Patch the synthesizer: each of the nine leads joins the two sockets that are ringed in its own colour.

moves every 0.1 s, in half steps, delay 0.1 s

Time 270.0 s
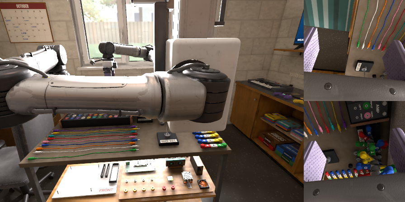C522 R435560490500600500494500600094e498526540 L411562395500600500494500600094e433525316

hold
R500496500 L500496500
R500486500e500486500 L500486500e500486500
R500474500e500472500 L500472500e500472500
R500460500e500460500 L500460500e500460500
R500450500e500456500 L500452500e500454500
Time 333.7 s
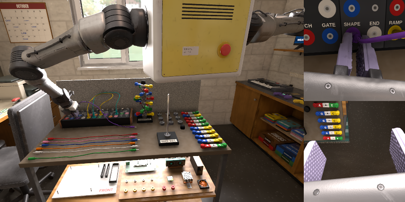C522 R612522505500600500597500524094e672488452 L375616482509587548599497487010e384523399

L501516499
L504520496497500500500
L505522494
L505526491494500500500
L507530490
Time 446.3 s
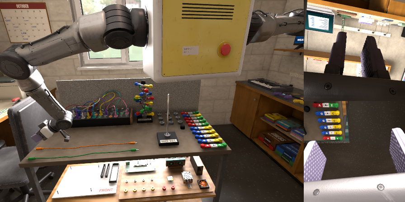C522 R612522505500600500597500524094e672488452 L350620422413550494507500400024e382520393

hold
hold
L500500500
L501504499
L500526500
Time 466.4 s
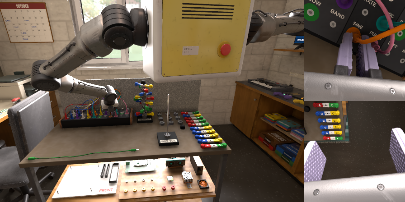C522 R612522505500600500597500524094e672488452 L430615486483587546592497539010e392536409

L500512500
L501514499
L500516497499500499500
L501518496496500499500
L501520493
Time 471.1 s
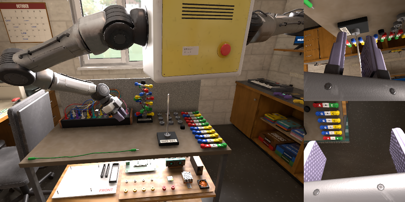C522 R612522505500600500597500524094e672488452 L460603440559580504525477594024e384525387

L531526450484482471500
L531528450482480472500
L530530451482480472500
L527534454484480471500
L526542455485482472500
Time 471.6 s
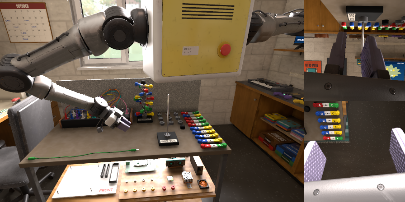C522 R612522505500600500597500524094e672488452 L469610425579562505502490600024e386531380

L526548458485484475500
L522548465490490485500
L516544474496494493500
L510528487
Le503506506
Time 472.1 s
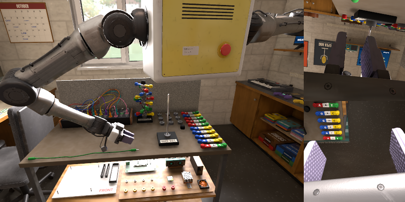C522 R612522505500600500597500524094e672488452 L474622416586550508491500600024e391541375

hold
hold
L499526499
L498550496
L501554496499498499500
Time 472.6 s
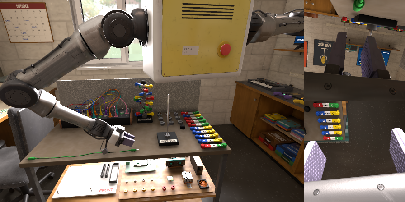C522 R612522505500600500597500524094e672488452 L474624416586550508491500600024e392541376

L501542499
L499524501
hold
L500504500
L500504500500500503476
hold
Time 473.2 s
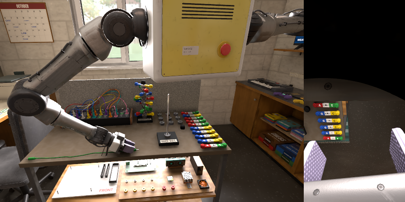C522 R612522505500600500597500524094e672488452 L474633416587549509490500599024e396548376

hold
hold
hold
hold
L501504496500500500500
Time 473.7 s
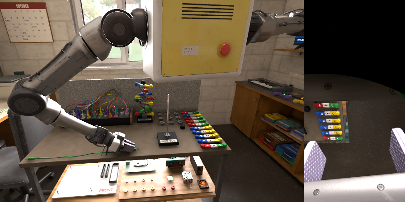C522 R612522505500600500597500524094e672488452 L474633416586550509490500599011e395547376

hold
hold
hold
L493474499502502504500
L484442502503506508500
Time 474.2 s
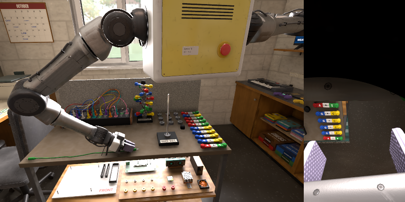C522 R612522505500600500597500524094e672488452 L474633416586549509490500599010e396548376

L476422513509512517500
L473422529515518525500
L476428543518520528500
L476438552518522528500
L476448557516522529500
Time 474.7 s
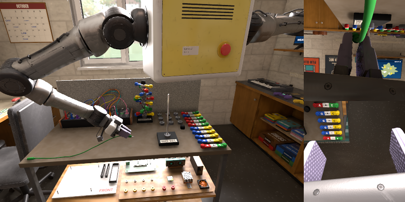C522 R612522505500600500597500524094e672488452 L468614422577564505504488599010e386531381

L478456564518522531500
L478464570518522531500
L479468571518522531500
L478472573516522529500e498496542
L479474571516522529500e500498547
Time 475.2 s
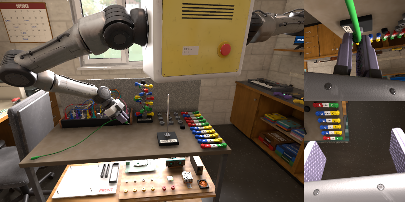C522 R612522505500600500597500524094e672488452 L463604440557582503529477593010e384526389

L479476571518522531500
L481476570519522529500
L481476570519522529500
L479476571518522531500
L479476571518522531500
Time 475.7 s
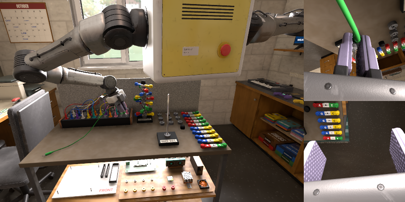C522 R612522505500600500597500524094e672488452 L457597458535593508553473581010e385526400

L481476570516522529500
L481476567516520529500
L481478570518520531500e511492552
L481478570519522529500
L479480568519522529500
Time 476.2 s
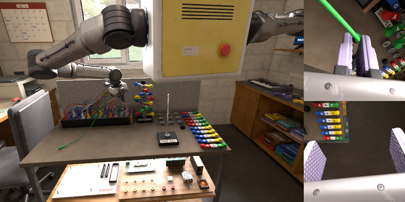C522 R612522505500600500597500524094e672488452 L453591476512597519573478564010e388526413

L481484567518522531500
L481492567518522531500
L481512564516522529500
L483534556516522529500
L490558537519522529500
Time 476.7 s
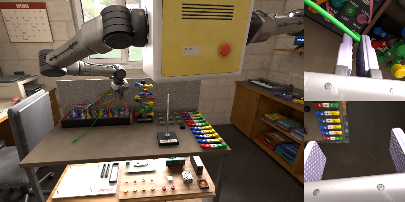C522 R612522505500600500597500524094e672488452 L448590494492594534589491545010e392526424

L498576520518520528500e523536516
L500586506512512519500e523538511
L501582501506506508500
L500568497
L500548497
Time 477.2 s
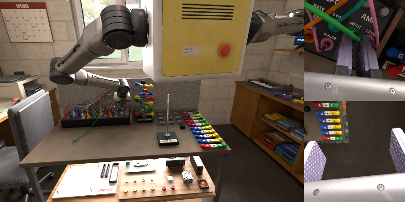C522 R612522505500600500597500524094e672488452 L447610498482587545594502534010e399535428

L500524500
hold
L500500500
hold
L499500499
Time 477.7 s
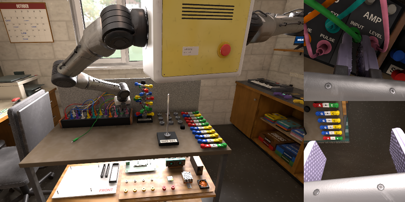C522 R612522505500600500597500524094e672488452 L447614498482587545594502534010e400539428

L499504499
L497510497503502500500
L499512499
L499512499
L500512500
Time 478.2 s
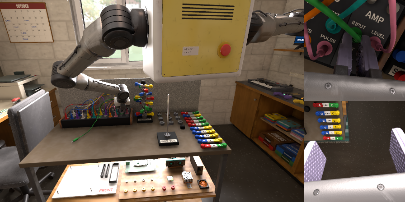C522 R612522505500600500597500524094e672488452 L447616497482587547594501533010e400539427

L501514499
L500516497499500499500
L500518494496500499500
L498520493
L498524490494500500500
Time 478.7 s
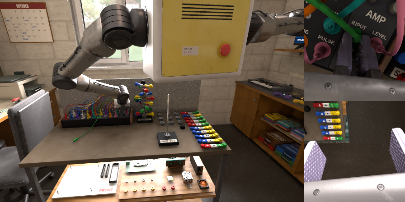C522 R612522505500600500597500524094e672488452 L447619497483587546594501533010e401541427

L498526490
L500524489
hold
hold
L498514493494500500500
L498506496497500500500e500494506
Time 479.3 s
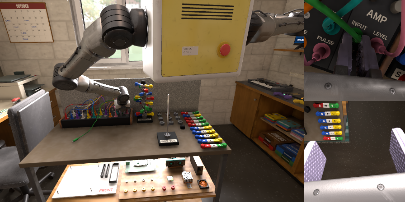C522 R612522505500600500597500524094e672488452 L447620497483586547594501533010e402542426

L499500499
L500498500499500499511
hold
hold
hold
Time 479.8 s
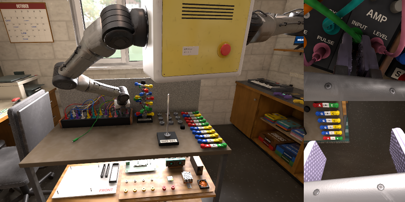C522 R612522505500600500597500524094e672488452 L447620497483587547595501533010e401541427

hold
hold
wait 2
L501466496500500500509
L503432491499500501500
L501410487487504502500
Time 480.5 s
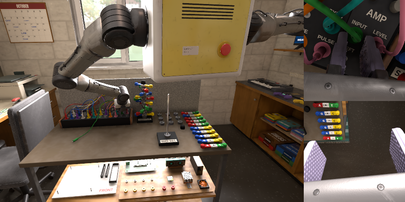C522 R612522505500600500597500524094e672488452 L447617497483587547595501533021e401540427

L502406483476510502500e474438513
L498408479468514502500e476432516
L489420473463516504500e481438512
L475442460462516502500e479448496
L460466449462516502500e477458484
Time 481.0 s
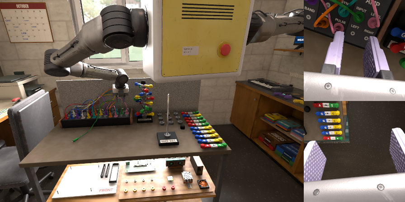C522 R612522505500600500597500524094e672488452 L446594492484594530597509523030e394525428

L447492442460516504500
L445510445460514504500
L445522448460514504500
L445526448462516502500
L446526449462516502500
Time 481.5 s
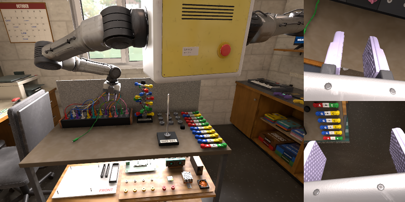C522 R612522505500600500597500524094e672488452 L434592479483598498598517505030e389518423

L446526449462516502500
L446524452460516504500
L445524451462516505500
L445526451463516504500e502498504
L446526452462516502500e503502506
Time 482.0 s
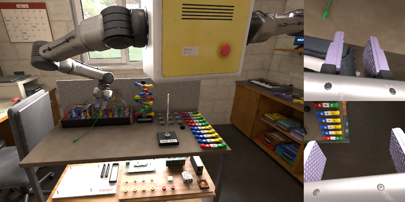C522 R612522505500600500597500524094e672488452 L419599466477592468597519484030e388518421

L446524455462516502500
L448526453463516504500
L446528452463514504500
L448528453462516505500
L449532455462516505500
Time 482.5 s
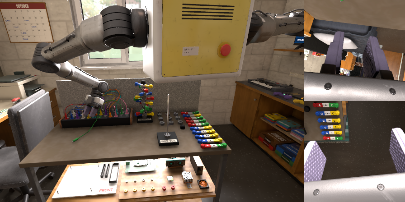C522 R612522505500600500597500524094e672488452 L405606454469576443593513466030e390521422

L452538457463516504500
L452544460465516502500
L458550463468514502500
L467552468479510502500e526538519
L475548477490504502500
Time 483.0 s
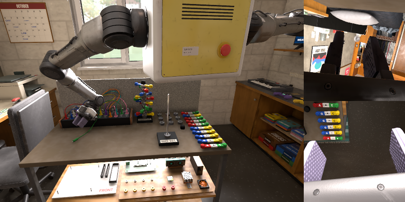C522 R612522505500600500597500524094e672488452 L392616443457554427587502451030e395529426

L487530488497502500500
hold
hold
hold
L499526501
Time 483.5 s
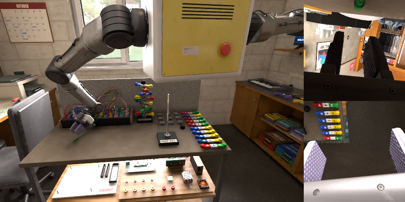C522 R612522505500600500597500524094e672488452 L389623440456550425586500449030e398534427

L499550501
L501556499
L501542499
L500522500
L499508501
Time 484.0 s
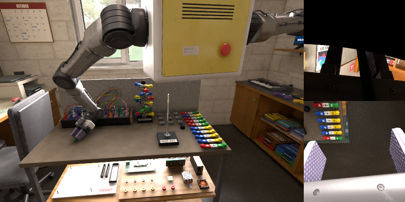C522 R612522505500600500597500524094e672488452 L389632440456550425586500449030e403541429

L501504501501500501470
hold
L501504501
hold
hold
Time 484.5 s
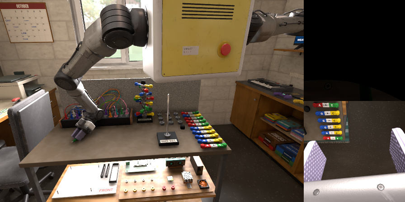C522 R612522505500600500597500524094e672488452 L389633440455549425586500449019e404542430

hold
hold
hold
L502474507504500498500
L506444517508500497500
L508416529518496495500e449426482
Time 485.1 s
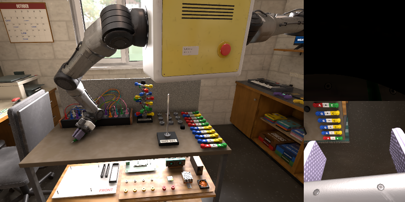C522 R612522505500600500597500524094e672488452 L390631440456550426586500449010e403541429

L512406539527494492500e445418473
L518404550534492491500e451422470
L520410557535492489500e461432469
L522418567535490489500
L522424573535490489500
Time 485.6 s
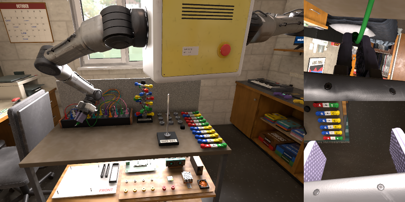C522 R612522505500600500597500524094e672488452 L393609451463569438588506453010e390521423

L522430579538492489500
L522432579538492489500
L522436579537492490500
L523436580537492490500
L523438580536492488500
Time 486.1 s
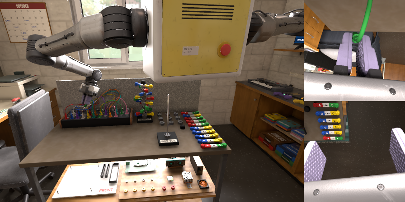C522 R612522505500600500597500524094e672488452 L400588473476590465593511464010e386511420

L522438579536492488500e497472506
L522438576538492489500
L523440577537492490500
L526446571535492489500
L529458563534492491500
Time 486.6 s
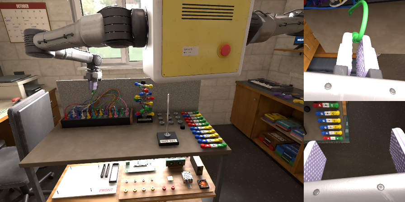C522 R612522505500600500597500524094e672488452 L406574491486599492596511474010e386506421

L523490525529494492500
L515526484525496494500
L508560447527494492500
L505576436531492491500
L503590445535492489500
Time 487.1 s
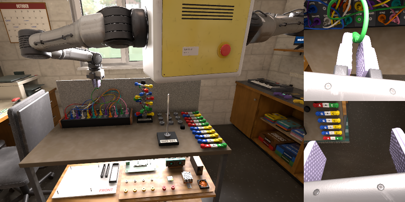C522 R612522505500600500597500524094e672488452 L411574494493598517598510482010e384508413

L499600463535494489500
L498606479534494491500
L500604489531494491500e507540484
L500594494520496494500
L500580497508498497500
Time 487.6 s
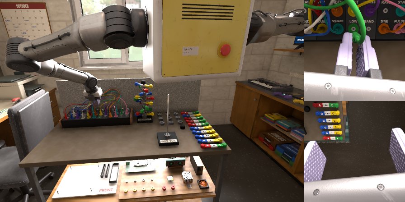C522 R612522505500600500597500524094e672488452 L411600485500589545599504491010e382517400

L499562501
L499544501
L500524500
hold
hold
